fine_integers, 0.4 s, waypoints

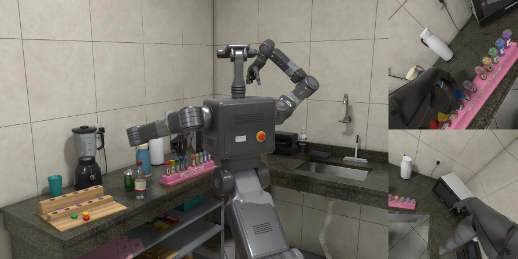R 392 -330 539, 0 0 -100, 100 0 0, 96, tips 15 -12 123, 21 106 124, 4 106 125, -13 107 122, -28 104 102. L 466 94 144, 0 0 -100, -100 -9 0, 32, tips 15 -23 124, 24 -70 126, 6 -70 125, -9 -40 66, -21 -39 59. Base. Camera -1383 804 681, 90 -39 -19, -40 -92 -1
39190,-32994,53902,-22181,-22211,35,9600,1496,-1203,12306,2110,10564,12424,395,10632,12533,-1254,10668,12163,-2815,10436,10223,46625,9382,14368,23190,-21148,-54,3202,1500,-2300,12447,2391,-7001,12566,610,-7004,12511,-949,-4021,6620,-2150,-3921,5932,0,0,0

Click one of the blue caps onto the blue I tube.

39209,-32992,53882,-22185,-22211,41,9600,1492,-1200,12307,2112,10562,12425,393,10631,12533,-1256,10665,12164,-2816,10434,10224,46715,9406,12624,23254,-21203,60,3200,1500,-2312,12448,2390,-7021,12569,653,-7078,12508,-950,-4026,6636,-2136,-3921,5936,-6,9,-2
